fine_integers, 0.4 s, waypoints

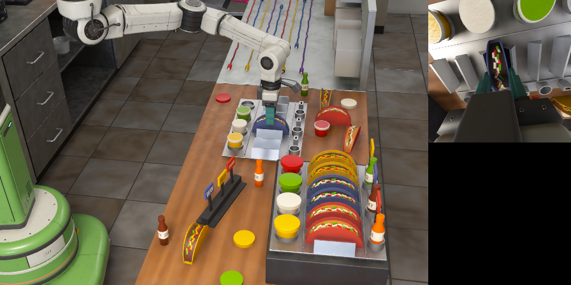R 906 -6 889, 0 -1 -100, 22 98 -1, 37. Base. Camera 725 -1620 1917, -1 82 -57, 100 -2 -4
90577,-573,88931,3483,31167,-115,3681,0,0,0

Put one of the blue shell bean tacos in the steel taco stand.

90582,-544,88709,3484,31284,-49,4481,-1,0,0
